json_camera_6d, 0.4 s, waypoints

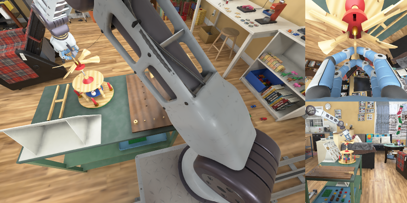R -448 -255 644, -38 20 90, -66 62 -42, 0, tips 18 -9 146, 18 7 146, -18 5 146, -18 -5 146. Base. Camera 703, 0 -57 -82
{"arm": {"position": [-0.448, -0.255, 0.644], "rotation": [0.642, 0.759, 0.108, -0.663, 0.621, -0.417], "gripper": 0.000, "thumb": [0.018, -0.009, 0.146], "index": [0.018, 0.007, 0.146], "middle": [-0.018, 0.005, 0.146], "ring": [-0.018, -0.005, 0.146]}, "base": [0.000, 0.000, 0.000]}

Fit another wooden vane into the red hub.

{"arm": {"position": [-0.449, -0.252, 0.649], "rotation": [0.642, 0.760, 0.102, -0.663, 0.618, -0.422], "gripper": 0.000, "thumb": [0.018, 0.003, 0.140], "index": [0.018, -0.010, 0.137], "middle": [-0.018, -0.015, 0.136], "ring": [-0.018, 0.013, 0.135]}, "base": [0.000, 0.000, 0.000]}
